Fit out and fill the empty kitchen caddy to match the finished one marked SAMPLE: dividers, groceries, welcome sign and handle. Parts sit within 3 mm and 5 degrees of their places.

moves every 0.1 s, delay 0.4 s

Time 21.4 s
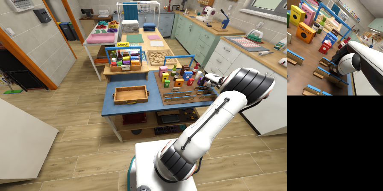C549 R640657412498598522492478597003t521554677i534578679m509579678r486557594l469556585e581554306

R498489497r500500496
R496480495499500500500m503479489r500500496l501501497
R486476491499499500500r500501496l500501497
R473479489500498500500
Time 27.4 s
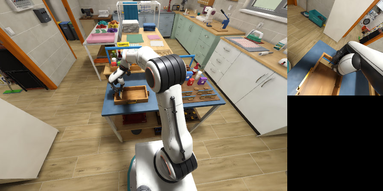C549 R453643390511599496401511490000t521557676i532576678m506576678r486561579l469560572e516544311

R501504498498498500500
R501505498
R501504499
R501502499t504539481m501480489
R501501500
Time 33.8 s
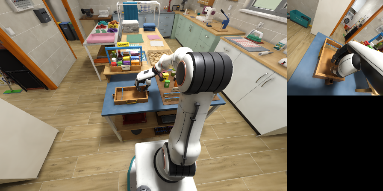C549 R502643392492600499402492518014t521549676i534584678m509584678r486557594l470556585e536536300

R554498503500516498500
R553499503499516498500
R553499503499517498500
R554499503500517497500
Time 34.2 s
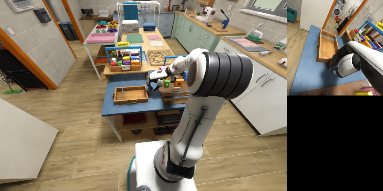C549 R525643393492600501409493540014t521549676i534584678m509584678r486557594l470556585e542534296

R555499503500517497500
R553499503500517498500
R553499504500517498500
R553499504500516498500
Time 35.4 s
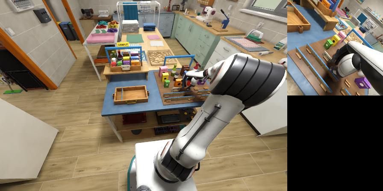C549 R596642397497600502459497591014t521549676i534584678m509584678r486557594l470556585e557537294

R553502504500510498500
R549505504500508498500
R545508503500506498500
R532511502
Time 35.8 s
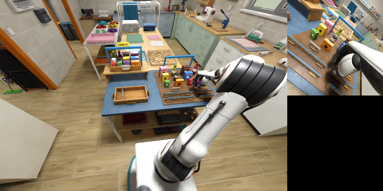C549 R619642398498600502478498597014t521549676i534584678m509584678r486557594l470556585e566541298

R519511501
R508507501501501498500
hold
hold
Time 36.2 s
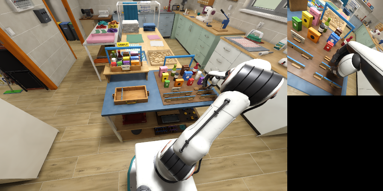C549 R641645399498600501490499599014t521549676i534584678m509584678r486557594l470556585e576548302

hold
hold
hold
R498499499
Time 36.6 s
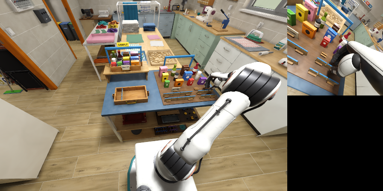C549 R646648399500600501491499600014t521549676i534584678m509584678r486557594l470556585e579551304

R497499499
hold
hold
hold
R500504500
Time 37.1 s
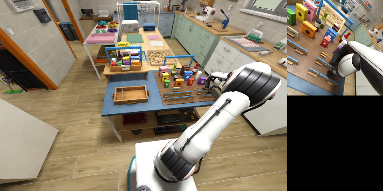C549 R646648399500600501491499600014t521549676i534584678m509584678r486557594l470556585e579551304

R500510501501500500500
R500514501
R500515500
R499513499501500500500
R499510499
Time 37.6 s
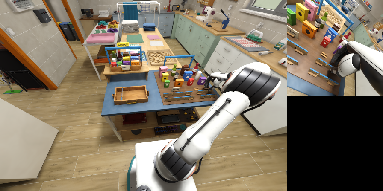C549 R646650400500600502491498600014t521549676i534584678m509584678r486557594l470556585e579551304

R499505499
hold
hold
hold
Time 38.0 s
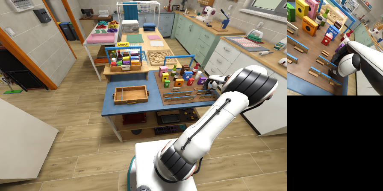C549 R646656400500600503491497600014t521549676i534584678m509584678r486557594l470556585e581553305

hold
Rt500503500i500498500m500497500
Rt500505500i500496500m500495500
Ri500496500m500495500
Rt500504500i500495500m500494500
Rt500504500i500495500m500494500
Rt500504500i500495500m500494500
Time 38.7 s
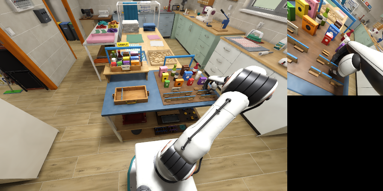C549 R646657400500600503491497600013t521549676i534584678m509584678r486557594l470556585e581554305

Rt500499500i499495500m500500499
Rt502516494i498494497m499492495r500501498l500500498
Rt504531487i496488494m498486492r500500496l500500496
Rt505543480i496483491m498480490r500500496l501500496
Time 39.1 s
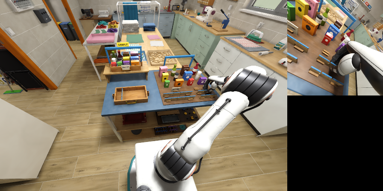C549 R646657400500600503491497600003t521554677i534578678m509577679r486557594l470556585e581554305

R499497499t505540481i496482492r500500496l501501496
R498488499r500500496l501501496
R496477499m498480489r500500496
R488470498r500501496l500501497
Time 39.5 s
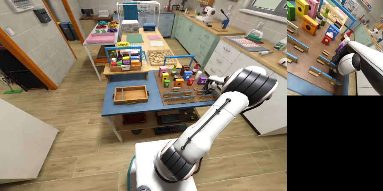C549 R646657400500600503491497600000t521555676i533576678m509576678r486557592l470556583e581554305

R477470497500502500500r500501496l500501497
R464475497499505500500
R454482497498508501500r499501497l500501497
R448489496498509501500
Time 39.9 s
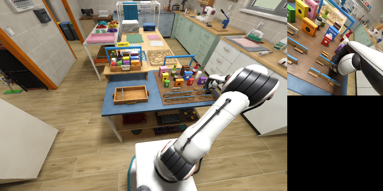C549 R645653400500600503491497600000t521556676i534576677m509576678r486557586l470557578e580552304

R446493496498510500500r499502498l500501498
R447495496498512500500
R447496496498513501500
R449497496498513501500r500502498l500501499
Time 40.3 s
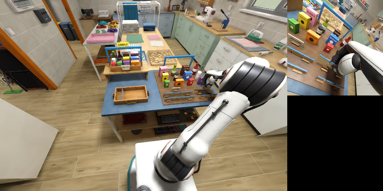C549 R632643399500600502498498600000t521556676i534576677m509576678r486558582l470558575e568542298

R453498497498512501500
R456498497498512501500
R460497497498512501500
R463497497498511501500
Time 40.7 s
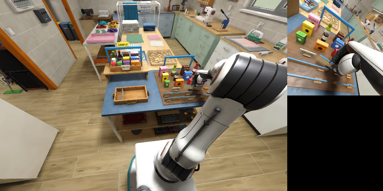C549 R609641398499600500516500599000t521556676i534576677m509576678r486559581l469559573e552534290

R462498497498512501500
R461498497498512501500
R460498497498513501500
R458498497498514502500
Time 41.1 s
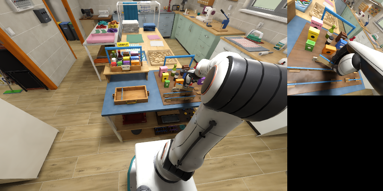C549 R590640397498600498534502594000t521556676i534576677m509576678r486561579l469560572e543531282

R454498497498515502500
R452497497498516502500
R449497497498518502500
R448498497498518502500
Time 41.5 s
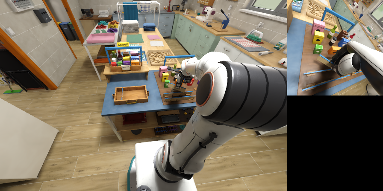C549 R573639397496600497551505586000t521556676i534576677m509576678r486561579l469560572e538530277

R448499496498517503500
R448499496498516503500
R447498496498516503500
R447498496497516504500
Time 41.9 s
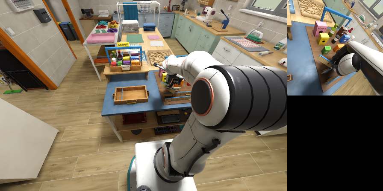C549 R551638396493600497570507571000t521556676i534576677m509576678r486561579l469560572e535530276

R448499495497515504500
R447499495498514503500
R448499495499514503500
R448499495498513504500
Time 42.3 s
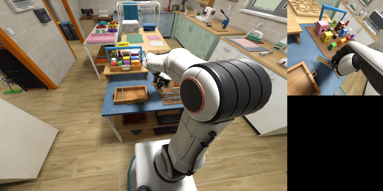C549 R529637395490599499586510551000t521556676i534576677m509576678r486561579l469560572e531531282

R448500495498512504500
R448501496499511503500
R449503496499509503500
R452506495499507503500
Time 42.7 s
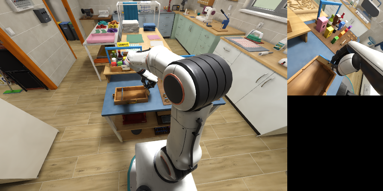C549 R506636394487599501594512530000t521556676i534576677m509576678r486561579l469560572e524533290

R458509495499505503500
R473513497
R485514498
R495509499499500502500
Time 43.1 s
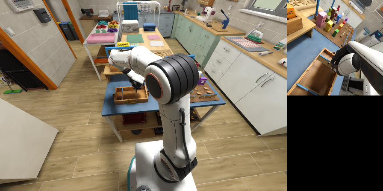C549 R483637393484599503598515514000t521556676i534576677m509576678r486561579l469560572e515537298

hold
Rt504538482
hold
hold
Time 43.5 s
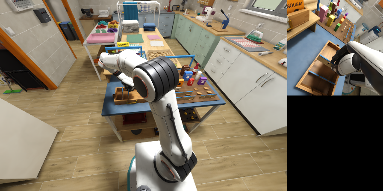C549 R470642392483599503598516510000t521556676i534576677m509576678r486561579l469560572e508542302

hold
R502499500
R503499500
R503499499
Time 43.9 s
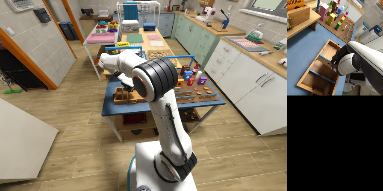C549 R469643392482598503598518509000t521556676i534576677m509576678r486561579l469560572e507542303

hold
hold
hold
R502502500500499499500
R502504500
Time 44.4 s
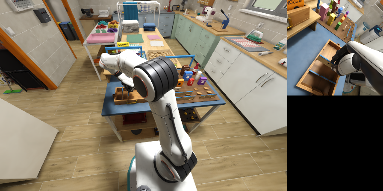C549 R470643392482598503598518509000t521556676i534576677m509576678r486561579l469560572e508542303

R502505500499499498500
R501504499
R501504499500499499500
R501504498
R501503498
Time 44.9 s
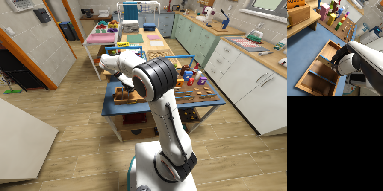C549 R470644392483599502598516510000t521556676i534576677m509576678r486561579l469560572e507542303

hold
R501500499499500500500
R501500500498500500500
R502500500498500498500
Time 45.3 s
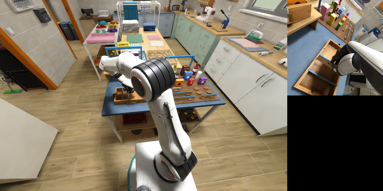C549 R470646392485599501598515511000t521556676i534576677m509576678r486561579l469560572e506543304

R501500500499500496500
R499500499500500494500
R497501499501500492500
R496501499501500491500
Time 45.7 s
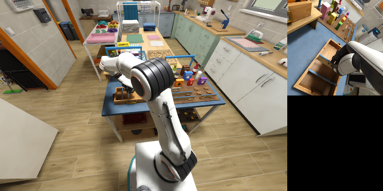C549 R470647392485599500598515511000t521556676i534576677m509576678r486561579l469560572e506544305

R496502499501500492500
R497503499501499494500
R498503499501499496500
R500501499
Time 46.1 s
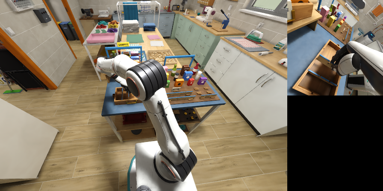C549 R470647392495600499599505511000t521557676i534576678m509576678r486561579l469560572e502546307

R501500499500500499500
hold
hold
R501505499
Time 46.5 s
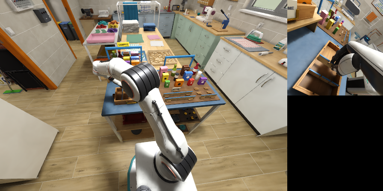C549 R469649392503600500599497511000t521557676i534576678m509576678r486561579l469560572e498550309

R501511499
R501514499
R501514499
R501514499
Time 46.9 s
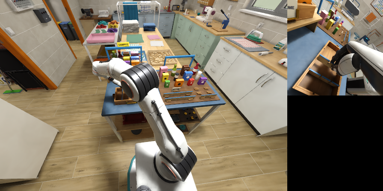C549 R469649392504600500599496511000t521557676i534576678m509576678r486561579l469560572e497550309

R502512499
R502507499
hold
hold
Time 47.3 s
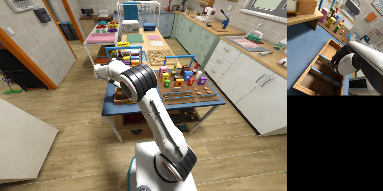C549 R469655392504600500599496511000t521556676i534576678m509576678r486561579l469560572e496552311

Rt501520493i498491496m499490495
Rt500501500i500499500m500499500
Rt500499500i500501500m500501500
Rt500499500i500502500m500502500
Rt500499499i500502499m500502499
Rt500499499i500503500m500503500
Rt500496499i500505500m500506500r500498505l501497503
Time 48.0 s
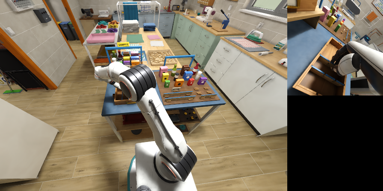C549 R469657392504600500599496511000t521555676i534577678m509576678r486561579l469560572e495553311

Rt500495500l500498503
Rt501497501r500498510l500498506
Ri500501501r500498507l501499504
Rr500500505l502497505
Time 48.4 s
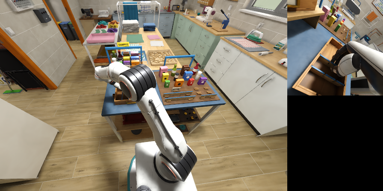C549 R469658392504600500599496511005t521553676i534579677m509579678r486561579l469560572e495553311

Rt500501500r500500503l501498505
R501495499r500500503l501498504
R501488499l500500503
R501483499r500499502l501501502
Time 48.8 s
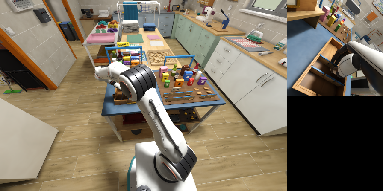C549 R469658392504600500599496511014t521548676i534583678m509584678r486558588l469557578e495553311

R501481499
R501486499
hold
hold
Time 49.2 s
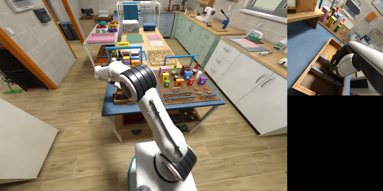C549 R469656392504600500599496511013t521549677i534583678m509584678r486558592l470554583e496552311

hold
hold
R508491499i500501500
R516484499
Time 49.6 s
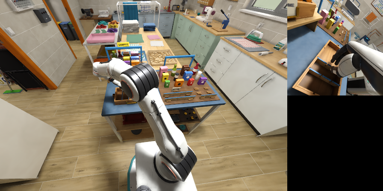C549 R469650392504600500599496511013t521549677i534583678m509584678r486557593l470556584e497550310

R530482499500498501500
R542487498500495500500
R550490498500492500500
R552493498500490500500
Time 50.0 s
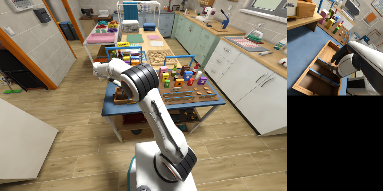C549 R470649392504600500599496511013t521549677i534584678m509584678r486557593l470556584e498550309

R554496499500489499500
R553497498500488499500
R554498498500487499500
R554498498501486499500
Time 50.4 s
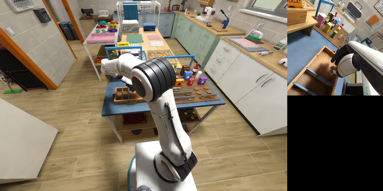C549 R486644391503600501598497519013t521549677i534584678m509584678r486557593l470556584e508541302

R553499498501486499500
R554499498501485500500
R553499498500484500500
R555499498500483499500
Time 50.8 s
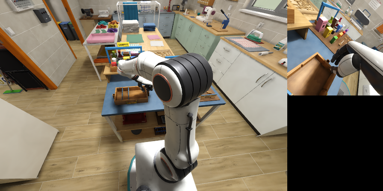C549 R509643391503600501593497537013t521549677i534584678m509584678r486557593l470556584e521534291

R553499499501484499500
R554499498501483499500
R554499498501483499500
R552499498501483500500
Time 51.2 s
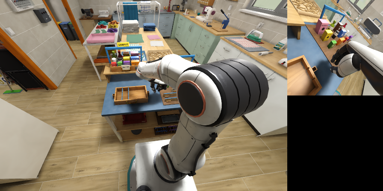C549 R531643390501600501582498557013t521549677i534584678m509584678r486557593l470556584e531530279

R544498499501486500500
R535498500502490499500
R530498500501491499500
R530499499501491499500
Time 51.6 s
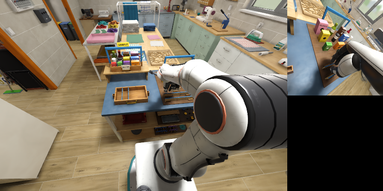C549 R554643389501600501564499576013t521549677i534584678m509584678r486557593l470556584e535529269

R528499499501492499500
R527499499501492500500
R526499499500492500500
R526499499500492499500
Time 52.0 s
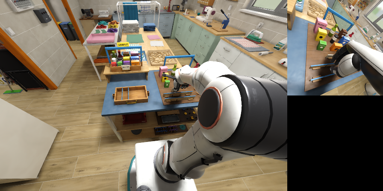C549 R570643388500600501549499587013t521549677i534584678m509584678r486557593l470556584e535529269

R527499499500492500500
R529499499501492500500
R530499500501491500500
R534499499500490500500
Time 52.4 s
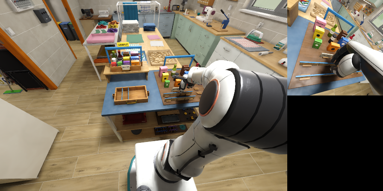C549 R582642388500600502538498593013t521549677i534584678m509584678r486557593l470556584e537529272

R542500499500488500500
R549500499501487500500
R551500499501488500500
R551501499500489499500
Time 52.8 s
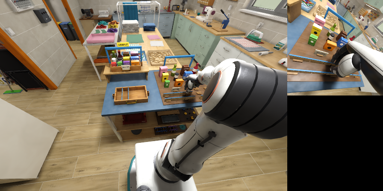C549 R594642388500600502525498597013t521549677i534584678m509584678r486557593l470556584e541530277

R551503498500489499500
R551504498500491500500
R548507498500493500500
R538510499500496500500
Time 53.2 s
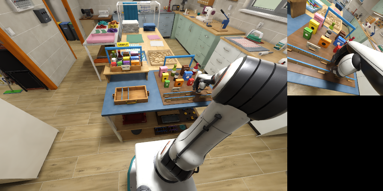C549 R614642387499600502507498600013t521549677i534584678m509584678r486557593l470556584e553533286

R525512499500498499500
R513510500
R504504499
hold
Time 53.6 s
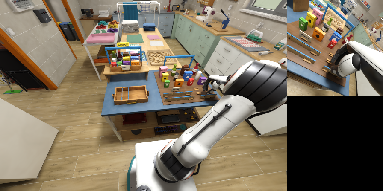C549 R636644386499600502492498600013t521549677i534584678m509584678r486557593l470556584e569541294

hold
hold
hold
hold
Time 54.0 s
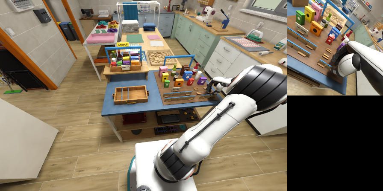C549 R644649386499600502490498600013t521549677i534584678m509584678r486557593l470556584e576545296

R497499500
hold
hold
hold
R498504499
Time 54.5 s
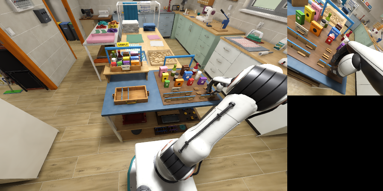C549 R644649386500600502491498600013t521549677i534584678m509584678r486557593l470556584e575545296

R498510499
R499515500
R500515500
R499514499
R499510499
